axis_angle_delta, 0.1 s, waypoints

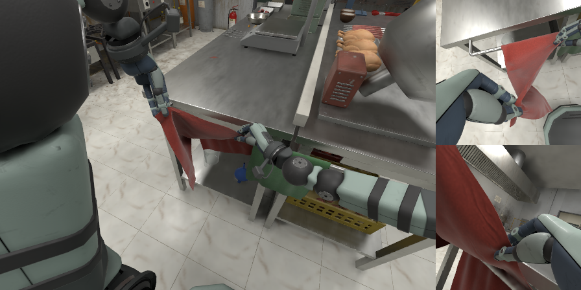R 527 157 895, 16 80 -58, 65 36 67, 0, tips 12 34 106, 19 44 106, 3 41 107, -10 39 103. L 374 272 1058, -31 -44 -84, -73 -46 51, 0, tips 12 -33 105, 17 -41 105, 2 -40 105, -10 -38 102. Camera 126 34 1298, 62 29 -73, 43 -90 0

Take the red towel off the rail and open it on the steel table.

right position: 0.0 0.0 0.0; rotation: -0.50 0.63 -0.60 0.3; thumb: 0.0 0.8 -0.2; index: -0.1 -0.5 -0.2; middle: 0.1 -0.4 -0.2; ring: 0.0 0.0 0.0
left position: 2.9 5.3 1.1; rotation: 0.75 -0.66 -0.06 11.1; thumb: 0.3 -2.3 -1.0; index: -0.1 1.4 -0.7; middle: 0.1 0.5 -0.3; ring: 0.0 -0.1 0.0
